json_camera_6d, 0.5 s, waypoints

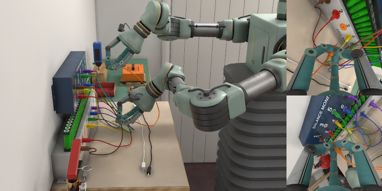R -116 -107 1196, -68 71 19, 72 60 34, 6, tips 0 -8 143, 12 4 145, -11 4 145. L -80 82 1212, -71 62 32, -69 -69 -20, 4, tips 0 6 143, 12 -4 145, -11 -4 145. Base. Camera 635, 0 -93 -37
{"right": {"position": [-0.116, -0.107, 1.196], "rotation": [-0.124, -0.367, 0.922, 0.722, 0.603, 0.338], "gripper": 0.006, "thumb": [0.000, -0.008, 0.143], "index": [0.012, 0.004, 0.145], "middle": [-0.011, 0.004, 0.145]}, "left": {"position": [-0.080, 0.082, 1.212], "rotation": [-0.096, 0.370, -0.924, -0.694, -0.690, -0.205], "gripper": 0.004, "thumb": [0.000, 0.006, 0.143], "index": [0.012, -0.004, 0.145], "middle": [-0.011, -0.004, 0.145]}, "base": [0.000, 0.000, 0.000]}

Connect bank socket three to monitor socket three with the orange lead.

{"right": {"position": [-0.177, -0.058, 1.204], "rotation": [-0.141, -0.367, 0.919, 0.714, 0.605, 0.352], "gripper": 0.000, "thumb": [0.000, -0.008, 0.144], "index": [-0.003, 0.003, 0.138], "middle": [0.002, 0.002, 0.139]}, "left": {"position": [-0.158, 0.124, 1.237], "rotation": [-0.113, 0.371, -0.922, -0.692, -0.695, -0.195], "gripper": 0.000, "thumb": [0.000, 0.002, 0.141], "index": [-0.001, 0.001, 0.139], "middle": [0.001, 0.001, 0.139]}, "base": [0.000, 0.000, 0.000]}
